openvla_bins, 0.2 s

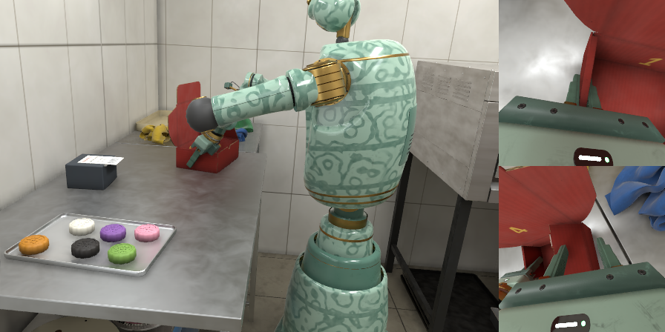R -120 -166 1590, -65 72 22, 30 -1 95, 54. L -202 -10 1413, -57 72 39, 32 -24 92, 9. Base. Camera 445, 5 -95 -30

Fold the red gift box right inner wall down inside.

123 147 122 130 129 127 127 128 128 128 128 128 128 0 128 128 128
